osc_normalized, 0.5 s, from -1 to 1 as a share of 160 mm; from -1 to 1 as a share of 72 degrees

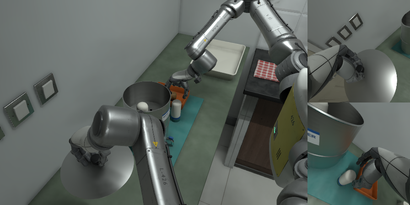R 523 -304 1027, 0 0 -100, 99 -12 0, 55, tips 13 15 134, 26 86 136, 7 87 135, -11 44 71. L 637 270 1219, 0 0 -100, -96 30 0, 22, tips 15 -30 134, 25 -68 135, 7 -68 136, -11 -63 131. Base. Camera 371 621 1775, 21 -73 -65, -96 -28 1

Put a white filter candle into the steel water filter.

[-0.001, 0.005, -0.276, 0.000, 0.000, 0.000, 0.08, 0.002, 0.025, -0.003, 0.000, -0.016, -0.003, 0.000, -0.013, -0.003, 0.000, 0.000, 0.000, 0.003, 0.001, -0.002, 0.000, 0.000, 0.000, 0.86, 0.000, 0.000, 0.000, 0.000, 0.000, 0.000, 0.000, 0.000, 0.000, 0.000, 0.000, 0.000, 0.000, 0.000, 0.000]
